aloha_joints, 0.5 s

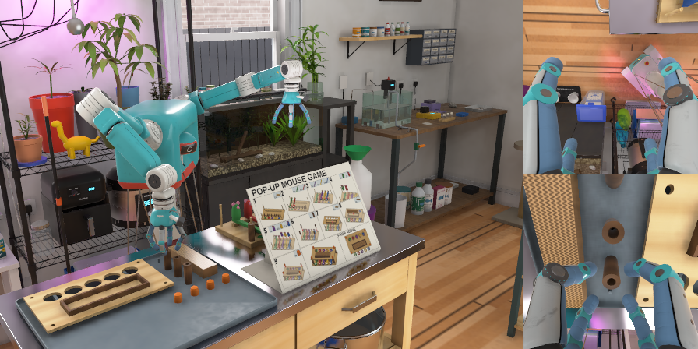R joints 32 127 -76 109 -61 48 -19, 202 -640 992, -1 0 -100, -100 -4 1, 46, tips 0 -30 123, 29 0 123, 0 29 123, -30 0 123. L joints 107 29 -70 53 -78 106 -41, 541 94 1226, 0 0 -100, 0 -100 0, 126, tips 0 73 123, 73 0 123, 0 -73 123, -73 0 123. Torso joints 512. Base. Camera 626 -1955 1625, -10 95 -29, 100 10 -2
[1.861, 0.508, -1.219, 0.926, -1.364, 1.845, -0.724, 1.00, 0.000, 0.073, 0.123, 0.073, 0.000, 0.123, 0.000, -0.073, 0.123, -0.073, 0.000, 0.123, 0.564, 2.218, -1.330, 1.899, -1.073, 0.834, -0.330, 0.36, 0.000, -0.030, 0.123, 0.029, 0.000, 0.123, 0.000, 0.029, 0.123, -0.030, 0.000, 0.123, 0.512, 0.000, 0.000, 0.000]

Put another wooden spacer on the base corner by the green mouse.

[1.861, 0.508, -1.219, 0.926, -1.364, 1.845, -0.724, 1.00, 0.000, 0.073, 0.123, 0.073, 0.000, 0.123, 0.000, -0.073, 0.123, -0.073, 0.000, 0.123, 0.542, 2.177, -1.345, 1.891, -1.101, 0.789, -0.309, 0.24, 0.000, -0.022, 0.123, 0.020, 0.000, 0.123, 0.000, 0.020, 0.123, -0.023, 0.000, 0.123, 0.512, 0.000, 0.000, 0.000]
